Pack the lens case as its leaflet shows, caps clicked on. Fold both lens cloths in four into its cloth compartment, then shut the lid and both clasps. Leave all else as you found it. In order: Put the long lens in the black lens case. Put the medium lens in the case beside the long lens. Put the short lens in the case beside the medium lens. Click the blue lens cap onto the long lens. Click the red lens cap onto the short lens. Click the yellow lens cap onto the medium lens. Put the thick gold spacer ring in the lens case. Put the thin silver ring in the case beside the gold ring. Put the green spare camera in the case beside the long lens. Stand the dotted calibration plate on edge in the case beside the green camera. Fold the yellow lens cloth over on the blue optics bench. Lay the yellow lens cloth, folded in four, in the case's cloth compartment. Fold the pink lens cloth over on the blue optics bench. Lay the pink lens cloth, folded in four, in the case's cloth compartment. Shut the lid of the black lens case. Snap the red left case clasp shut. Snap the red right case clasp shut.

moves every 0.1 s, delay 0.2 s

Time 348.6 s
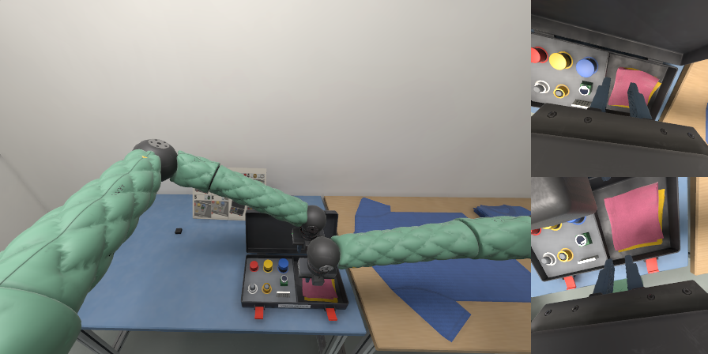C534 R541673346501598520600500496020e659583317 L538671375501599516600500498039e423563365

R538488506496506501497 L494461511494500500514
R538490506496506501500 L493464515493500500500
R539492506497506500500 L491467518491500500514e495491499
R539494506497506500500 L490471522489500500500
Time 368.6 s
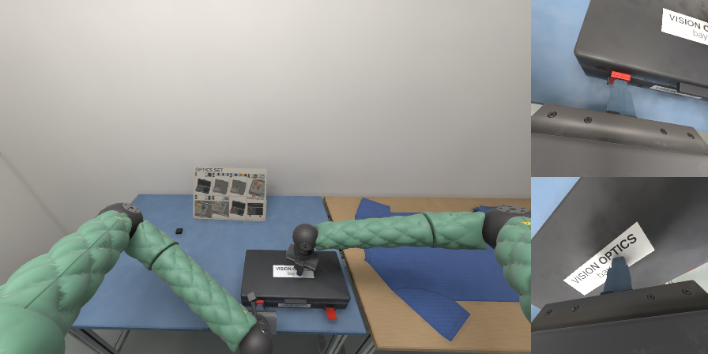C533 R533688361500600500590500456000e647590328 L495696334501571570600500498000e393606350

L503500479
L507501477
L510501479
L513502481
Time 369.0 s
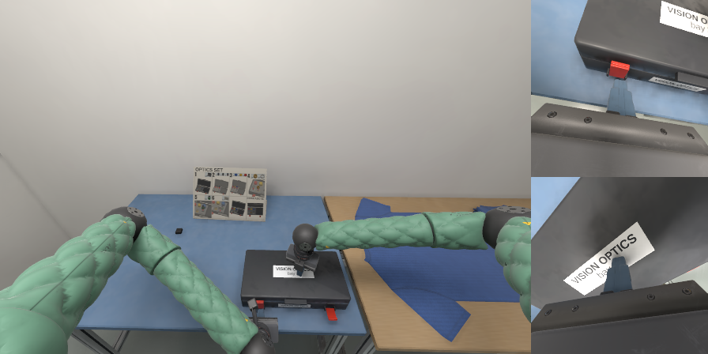C534 R533688361500600500590500456000e647590328 L496696329501571571600500498000e395609348

L514502483
L511502487
L507500491
L503500495
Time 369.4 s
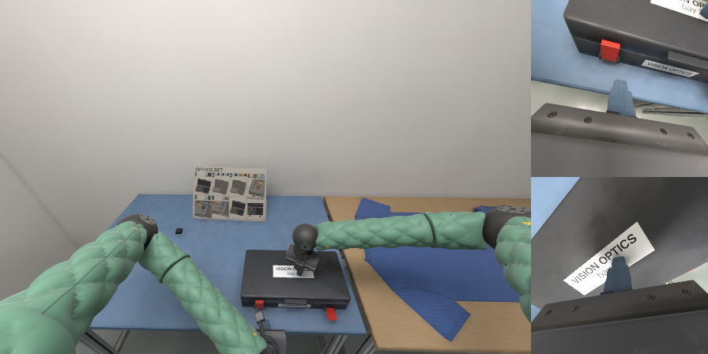C534 R533688361500600500590500456000e647590328 L501697322501571571600500498000e402616348

hold
hold
hold
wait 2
L499499500
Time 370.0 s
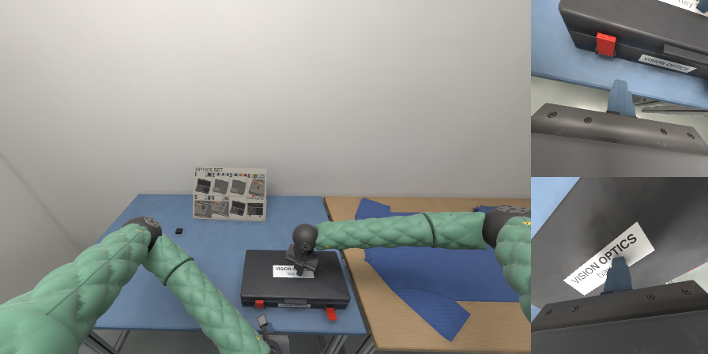C534 R533688361500600500590500456000e646590328 L503698320501571571600500498000e405618347

hold
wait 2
L508500499e509499504
L518500498
L530500497
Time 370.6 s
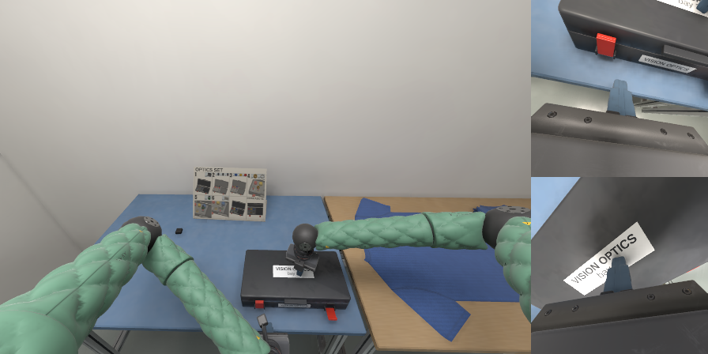C534 R533688361500600500590500456000e646590328 L503698320501571571600500498000e404618347

L537499497
L541500497
L542500497
L541500496
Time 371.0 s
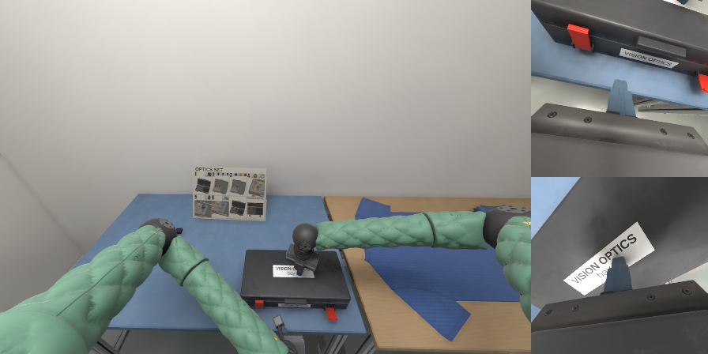C534 R533688361500600500590500456000e647590328 L516698320501571571600500499000e415621348

L541499497e538507499
L541500497
L542501498
L541502498
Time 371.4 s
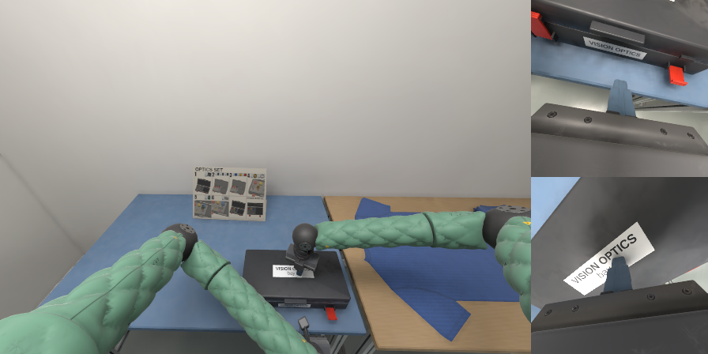C534 R533688361500600500590500456000e646590328 L533698319501571571600500499000e431626348

L541503499
L540506500
L537508502
L523508505
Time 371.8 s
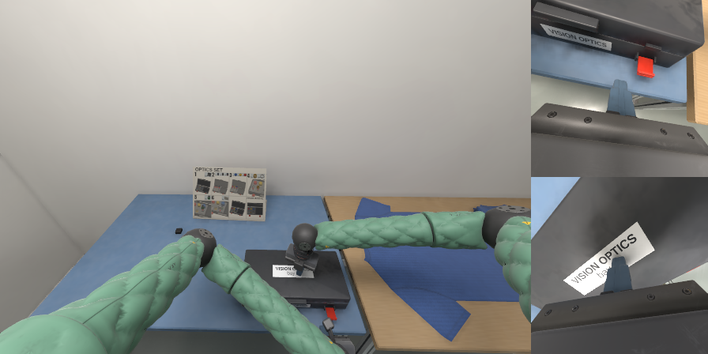C534 R533688361500600500590500456000e646590328 L550700319501571571600500499000e446629346

L509508507
L500505505
hold
L499499499
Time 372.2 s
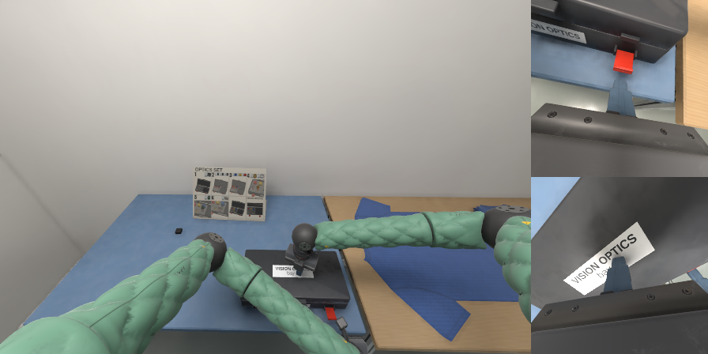C534 R532688361500600500590500456000e645590328 L558704321501571571600500499000e453632343

hold
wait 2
L499499503
L499499506
L499499508
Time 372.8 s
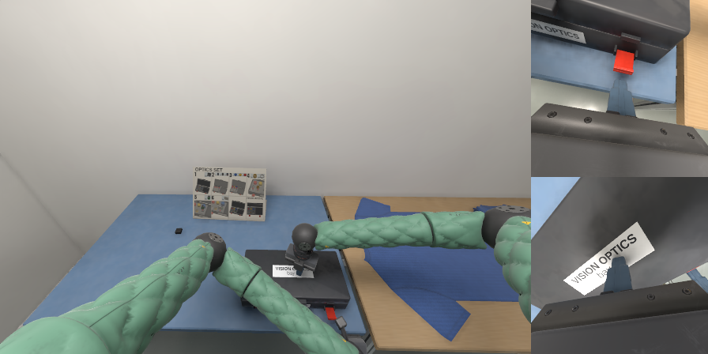C534 R532688361500600500590500456000e645590328 L558704322501571571600500498000e453632343

L500498508
L500495506
L499492504
L499489504
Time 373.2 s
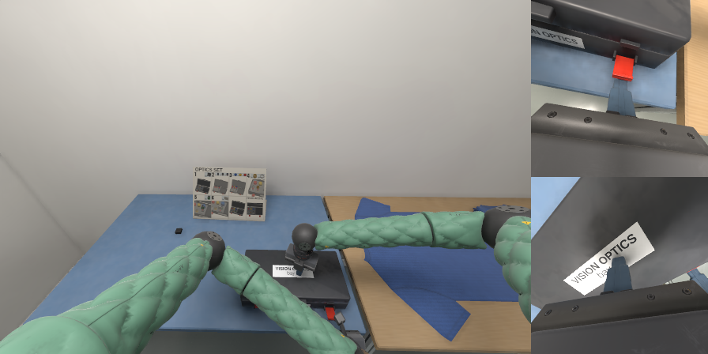C534 R532688361500600500590500456000e646590328 L558704325501571571600500498000e452631344

L499487505
L499487506
L499488507e499489506
L500489508
